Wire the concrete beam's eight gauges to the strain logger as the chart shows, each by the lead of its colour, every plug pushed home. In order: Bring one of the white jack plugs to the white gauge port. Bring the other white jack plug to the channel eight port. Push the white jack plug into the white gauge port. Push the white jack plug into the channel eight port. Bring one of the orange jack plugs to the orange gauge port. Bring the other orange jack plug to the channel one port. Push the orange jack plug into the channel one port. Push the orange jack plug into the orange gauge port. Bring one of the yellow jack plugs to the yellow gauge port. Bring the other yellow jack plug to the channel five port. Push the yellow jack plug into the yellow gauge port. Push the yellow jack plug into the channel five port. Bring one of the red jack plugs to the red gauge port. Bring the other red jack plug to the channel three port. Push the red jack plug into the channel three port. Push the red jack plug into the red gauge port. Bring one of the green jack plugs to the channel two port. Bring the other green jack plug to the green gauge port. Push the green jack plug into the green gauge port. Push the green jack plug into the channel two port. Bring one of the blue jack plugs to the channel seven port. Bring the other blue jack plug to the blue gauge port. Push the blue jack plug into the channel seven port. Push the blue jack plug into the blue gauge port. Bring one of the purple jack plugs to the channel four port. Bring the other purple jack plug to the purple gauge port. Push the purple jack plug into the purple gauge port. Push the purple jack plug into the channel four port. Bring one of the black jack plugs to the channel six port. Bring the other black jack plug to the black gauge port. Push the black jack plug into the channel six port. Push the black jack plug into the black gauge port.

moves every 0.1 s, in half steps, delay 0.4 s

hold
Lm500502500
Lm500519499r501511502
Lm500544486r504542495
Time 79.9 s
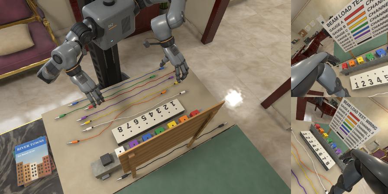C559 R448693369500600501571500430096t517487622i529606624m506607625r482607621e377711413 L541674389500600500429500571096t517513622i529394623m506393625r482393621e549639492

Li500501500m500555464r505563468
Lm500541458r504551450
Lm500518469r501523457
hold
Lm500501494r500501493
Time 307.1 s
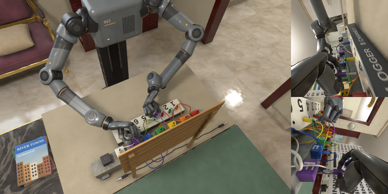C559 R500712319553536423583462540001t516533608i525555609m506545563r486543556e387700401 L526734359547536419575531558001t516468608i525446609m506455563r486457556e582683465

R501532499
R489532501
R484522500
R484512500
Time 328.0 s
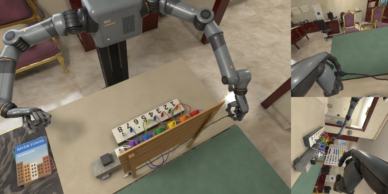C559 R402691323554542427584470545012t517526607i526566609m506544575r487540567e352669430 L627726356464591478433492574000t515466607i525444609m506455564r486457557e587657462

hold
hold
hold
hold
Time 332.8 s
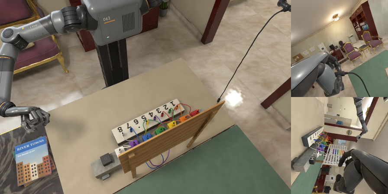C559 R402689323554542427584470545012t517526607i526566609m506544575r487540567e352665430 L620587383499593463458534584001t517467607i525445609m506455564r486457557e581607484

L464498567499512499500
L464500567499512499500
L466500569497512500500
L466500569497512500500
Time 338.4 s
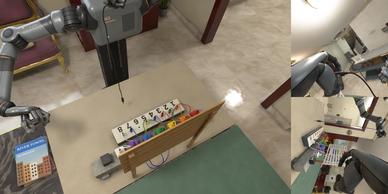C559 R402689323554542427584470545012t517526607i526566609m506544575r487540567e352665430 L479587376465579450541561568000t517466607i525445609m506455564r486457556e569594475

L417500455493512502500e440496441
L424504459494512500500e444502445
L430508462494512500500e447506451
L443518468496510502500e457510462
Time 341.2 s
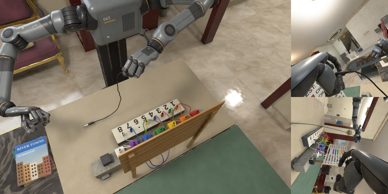C559 R402689323554542427584470545012t517526607i526566609m506544575r487540567e352665430 L497646358460579453544561566001t519467607i525444609m506455563r486457556e584626463

L574570525516478503500
L574570528517478502500e512512550
L570570530519476503500e510510549
L570570530517476505500e509514548
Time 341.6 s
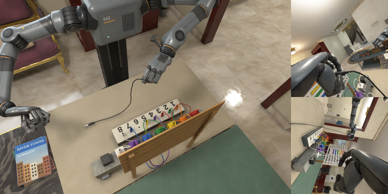C559 R402689323554542427584470545012t517526607i526566609m506544575r487540567e352665430 L514662363466584456532553578001t519467607i525444609m506455563r486457556e590633474

L570574533517476505500e506516545
L569574534517476505500e504512544
L567574536517476507500
L565574539516478509500
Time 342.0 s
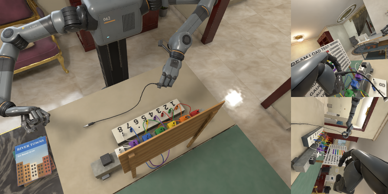C559 R402689323554542427584470545012t517526607i526566609m506544575r487540567e352665430 L530677369471588462515544589001t518467607i525444609m506455563r486457556e593638485

L563576540516478509500
L562574542517478507500
L562574542517476507500
L561574543516478509500
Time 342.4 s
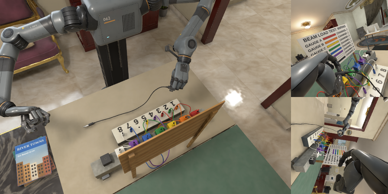C559 R402689323554542427584470545012t517526607i526566609m506544575r487540567e352665430 L547696378473591469494531595001t518467607i525444609m506455563r486457556e594642497

L560574547513480509500
L560574550513480509500
L558574552513480509500
L554574553512480511500
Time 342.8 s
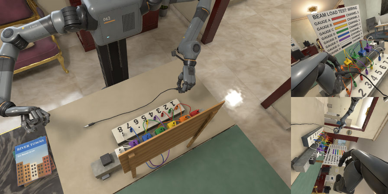C559 R402689323554542427584470545012t517526607i526566609m506544575r487540567e352665430 L560712387471593476476518596001t518467607i525444609m506455563r486457556e594644505

L553574555512480511500
L554574556512482511500
L554572553512484511500
L545568545509486508500t503488495i499513492
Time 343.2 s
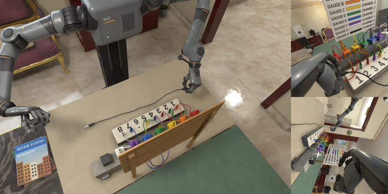C559 R402689323554542427584470545012t517526607i526566609m506544575r487540567e352665430 L573728399468592480461507592001t518467607i525444609m506455563r486457556e593647511

L536564537507488507500t502489496i499512493
L518538522504492504500
L505512507i499512492
L500500500
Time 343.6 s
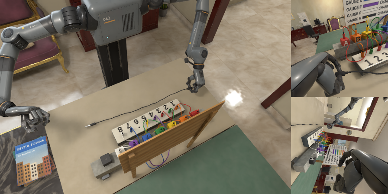C559 R402689323554542427584470545012t517526607i526566609m506544575r487540567e352665430 L583742409463591483451497587001t518467607i525444609m506455563r486457556e592649514

hold
hold
hold
hold
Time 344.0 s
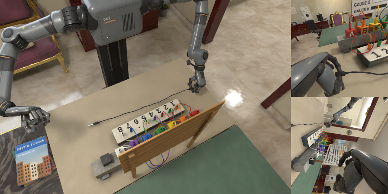C559 R402689323554542427584470545012t517526607i526566609m506544575r487540567e352665430 L587749413462591483447493584001t518467607i525444609m506455563r486457556e592653515

L507522507501498501500
L512546513503496503500
L509548511
L506540505
L501530501
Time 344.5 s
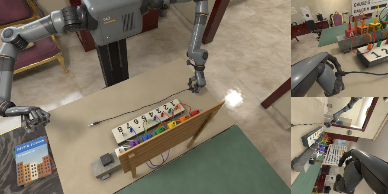C559 R401689323554542427584470545012t517526607i526566609m506544575r487540567e352665430 L587751414462591484446493584001t518467607i525444609m506455563r486457556e592654515

L499520499
L500512500
L499506501
L500502500
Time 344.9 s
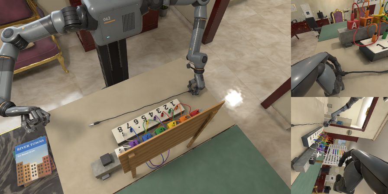C559 R402689323554542427584470545012t517526607i526566609m506544575r487540567e352665430 L588760415461591484446491584001t518467607i525444609m506455563r486457556e591661515

hold
hold
hold
R508500499 Lt502494498i500506496
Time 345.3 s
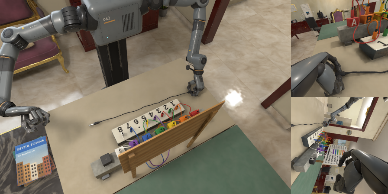C559 R402689323554542427584470545012t517526607i526566609m506544575r487540567e352665430 L588762415461591484446491583001t517467607i525444609m506455563r486457556e591663515

R517502499503498500500 Lt501500500i500501500
R527504500504494498500 Lt500501500i500499500
R537506501505492497500 L500498500t500502500i500499500
R546514503508490497500 Lt500502499i500498499
R549518508510488498500 L500494500t500503499i500498499
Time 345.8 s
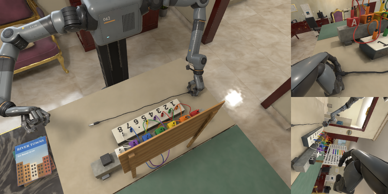C559 R403689323554542427584470545012t517526607i526566609m506544575r487540567e352665430 L588762415461591484446491583002t518467607i525444609m506455563r486457556e591663515

R548524516511486499500 L500486500t500507500i501490499m500501504r500501504
R547530520510484501500 L500478500t500505501i501492500m500502507r500501505
R542532522507482504500 L497470500497506497500t500502501m500501508r500500506
R538532523506482505500 L499464501494512495500m500500506r500501505
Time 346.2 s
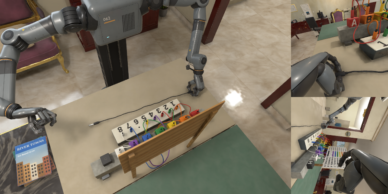C559 R412692324560545434580466549012t517526607i526566609m506544575r487540567e353666425 L588762415461591484446491583005t517470607i525441609m506455563r486457556e591662515

R536534526506482508500 L497468500494520492500t500499500m500500505r500501505
R534534525505482510500 L500474500492526488500m500500503
R533530524504482511500 L499482499491530486500m500500502r500501502
R531530522504482511500 L499488499491532486500
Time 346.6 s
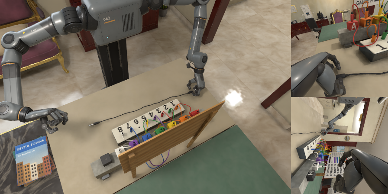C559 R421697328566549443575463555012t517526607i526566609m506544575r487540567e355666422 L588757415462591484447493584014t517475607i526433609m506457569r487458561e591659515

R528530522502482513500 L497488497491534486500
R524528521501484514500 L497490500494534486500
R522526520502484515500 L497490500495532485500
R521526519502484515500 L497490500496532483500e504492490
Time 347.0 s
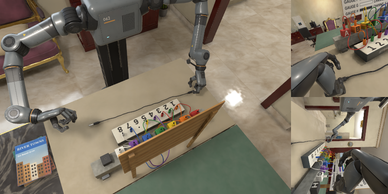C559 R430705334570556456568467565012t517526607i526566609m506544575r487540567e357665417 L588751415468593485466503594013t517474607i526433609m506457574r487460566e591655516

R519526517500486516500 L497490500498534485500
R519524517500486516500 L496492499499534486500
R519522517501486517500 L496490499498532485500
R518522516501486517500 L494490498500534484500
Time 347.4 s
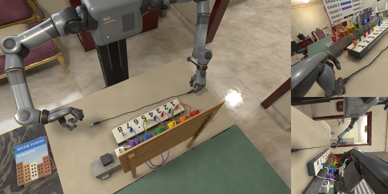C559 R435712339569564466562473573012t517526607i526566609m506544575r487540567e359664413 L588749415475596488491511599013t517474607i526433609m506456575r487460566e592652514

R516522515500488516500 L496490499503534484500
R516522515500488516500 L494490498503534484500
R515522516501488517500 L494490498503532484500
R514520515500486518500 L494490498505532486500
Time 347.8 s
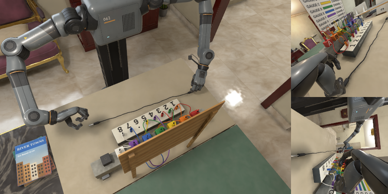C559 R440718343564572473557480580012t517526607i526566609m506544575r487540567e361664409 L587747415485598491518511598013t517474607i526433609m506456575r487460566e593650511

R514520515500486518500 L494490498508534485500
R514520515500488518500 L491492498508534485500
R514520515500488518500 L493492496508532485500
R512518513501488517500 L491492498509534487500
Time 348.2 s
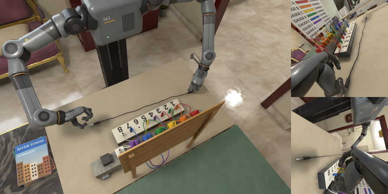C559 R443723347556580479551487585012t517526607i526566609m506544575r487540567e364664405 L586745414496600496543505590013t517474607i526433609m506456575r487460566e594647506

R511518512501490517500 L491494498511534488500
R511520512500490518500 L491496498512532487500
R512520513500488518500 L491500498513532488500
R511520512500488518500 L493502496513534488500
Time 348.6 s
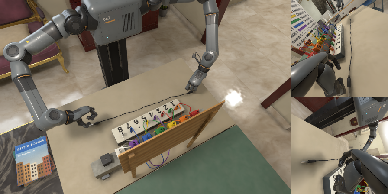C559 R446727350548586483544493589012t517526607i526566609m506544575r487540567e366664402 L585743414506600501562496578013t517474607i526433609m506456575r487460566e594646502

R509518511500490518500 L493504496512534489500
R509518511500490518500 L491506498514532491500
R508518512500490518500 L491508498515532492500
R508518512500490518500 L493508499515534492500
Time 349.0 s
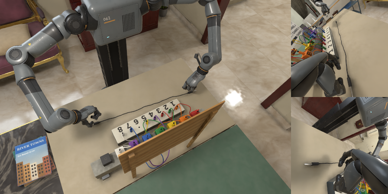C559 R448732353536592487536500593012t517526607i526566609m506544575r487540567e371666397 L584743414518598507580481557013t517474607i526433609m506456575r487460566e594645493

R509520511501490520500 L494508498515534492500
R509520511501490520500 L496510499515534492500
R508518509500490518500 L497510497517532493500
R505518510500490518500 L496510499517532496500
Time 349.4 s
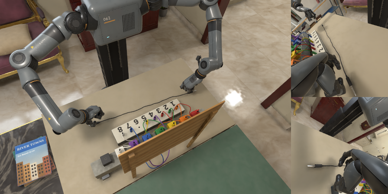C559 R449736355525596488529504596012t517526607i526566609m506544575r487540567e374667394 L582744413526596511589472536013t517474607i526433609m506456575r487460566e594646487

R504518511501490520500 L496510499515532498500
R504518511501490520500 L497510500515534498500
R505518510500492518500 L499510499517534499500
R505518510500492518500 L499510499517532499500
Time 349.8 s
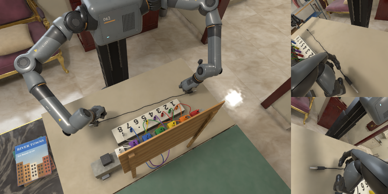C559 R451741358512599490520508598012t517526607i526566609m506544575r487540567e379669390 L582746413535593514593464508013t517474607i526433609m506456575r487460566e593647477

R503518508501490520500 L497508500516532500500
R502518507501490520500 L499508501517534502500
R501520508501492520500 L500510500516534503500
R499520507501492520500 L499510499516532506500
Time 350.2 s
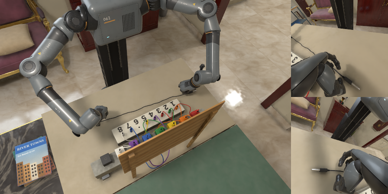C559 R451745360498599490511510599012t517526607i526566609m506544575r487540567e385671386 L581748413540590516591464480013t517474607i526433609m506456575r487460566e590650468

R499520507500492518500 L499508501516532506500
R496520507500492518500 L500508500516534506500
R495518506501492520500 L500510500515532508500
R495518506501492520500 L500512500515532508500
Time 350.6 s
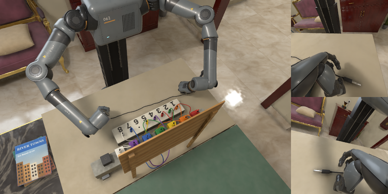C559 R451750362482598490502511599012t517526607i526566609m506544575r487540567e393674383 L581751413542589516582470450013t517474607i526433609m506456575r487460566e585654459

R496518504501492517500 L500512500513528509500
R496516504500492516500 L499510499510524509500
R497512503501496511500 L500506500507518507500
R499506504500498506500 L499504501506512502500
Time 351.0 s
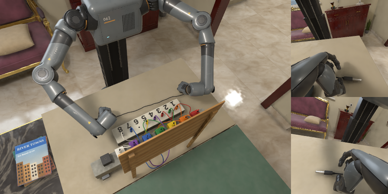C559 R449754363469594489494510599012t517526607i526566609m506544575r487540567e399676381 L581753413541590516568482429013t517474607i526433609m506456575r487460566e581657453

R499502501500498503500 L500502503
hold
L500500500
hold
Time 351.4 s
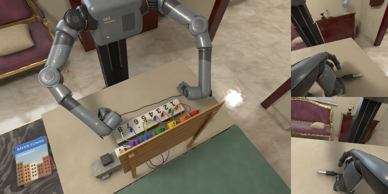C559 R448757364460591488489509599012t517526607i526566609m506544575r487540567e403678380 L581755413539591516556491417013t517474607i526433609m506456575r487460566e579660450

R500500500 L500502500
R494504498 L506506502500498500500
R487512497 L512512505500496500500
R481518494499498501500 L516518506500494500500
R480522493 L517522507500494500500
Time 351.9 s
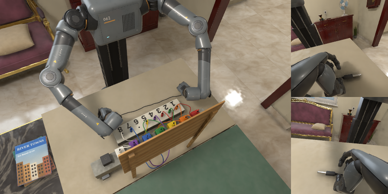C559 R448757364459590487488508599012t517526607i526566609m506544575r487540567e404678380 L581755413539591517555492417013t517474607i526433609m506456575r487460566e578660450

R484524494500498500500 L516524506500494500500
R490522496 L512520505
R496516499 L503514503
R497510500 L499510501
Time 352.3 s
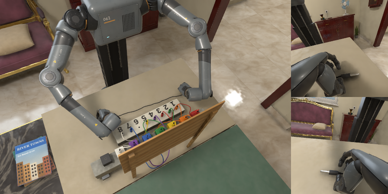C559 R445760362459590486487509599012t517526607i526566609m506544575r487540567e403679381 L584759414538591518558492419013t517474607i526433609m506456575r487460566e578663450

L500504500
hold
R500504500t500502501i500498501 Lt500498500i500503500
Rt500505501i500496501 Lt500495500i500505500
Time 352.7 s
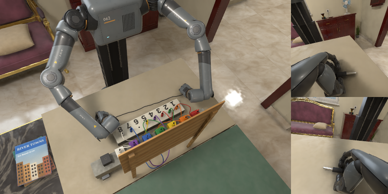C559 R443764362459590486486509599012t517526607i526566608m506544575r487540567e404680381 L586762415538591519559492420013t517474607i526433609m506456575r487460566e577666450

hold
Ri499495500 Li500505500
Rt499502500i499495500 Li500505500
Ri499495500 Lt500499500i500505500
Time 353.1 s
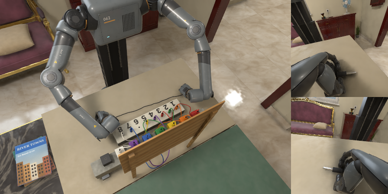C559 R444764362459590486486509599011t518527607i526565609m506544575r487540567e404680381 L586762415538591519559492420011t517473607i526435609m506456575r487460566e577666450

Rt499502500i500495500 Lt500498500i500505500
Rt499500500i500501500 Lt500502500i500501499
Rt500501500i500498499m500500499r500500499 L500502500t500498499i500503498
Rt500504499i500495498m500500497r500500497 Lt500495498i499505497m500500497r500500498
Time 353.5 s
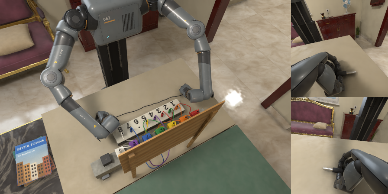C559 R444764362459590486486509599004t518531607i525559609m506544575r487540567e404680381 L586762415538591519559492420004t518469607i525441609m506456575r487460566e577666450

Rt500506498i500493497 Lt500493498i499507497r500500497
Rm500500497r500500497 Lm500500497r500500497
Rm500500497r500500497 Li500505498m500500497r500500497
Rm500500497r500500497 Li500506497m500500497r500500497
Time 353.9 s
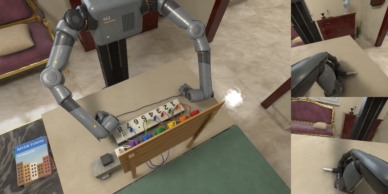C559 R444764362459590486486509599004t518531607i525558609m506544575r487540567e404680381 L586762415538591519559492420003t518469607i525443608m506456574r487460566e577666450

Rm500500497r500500497 Lt501494498m500500497r500500497
Rt500508498i499492497m500500497r500500497 Lt501491497i499508496m500500497r500500497
R499500501t502516494i499486492m500500497 L500498500t502484493i499514491m500500497r500499498
R500496500t503524488i498480485m500500497r500501498 L499492499499500501500t504476488i498521485
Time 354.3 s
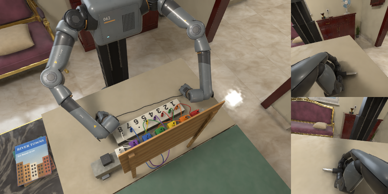C559 R444764362459590486486509599002t518531607i525556608m506544570r487541562e404680381 L586762415538591519559492420002t517468607i525444609m506456570r487460562e577666450

R503484500501500496500t504525487i499479484m500500497r500501498 L493480499496500502500t504477488m500499498r500499498e510476504
R505470497501502493500t504522488i498480486m500501498 L486466501493498505500t505482491i499517489m500500497r500499498
R505458491502504489500t505518491i499483489m500501498r500501498 L477454501488494508500t505486494i499513492m500500497r500499497
R509448487505506483500t505514494i499487492m500501498r500501498 L470446500482490511500t505487495i499512493m500499498
